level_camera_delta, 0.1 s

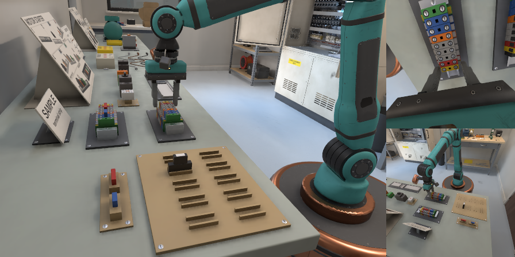R -70 266 755, 0 100 0, -96 -1 -29, 50. Camera 312, 2 42 91, 100 -5 0

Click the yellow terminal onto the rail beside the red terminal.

R500490499500500500500
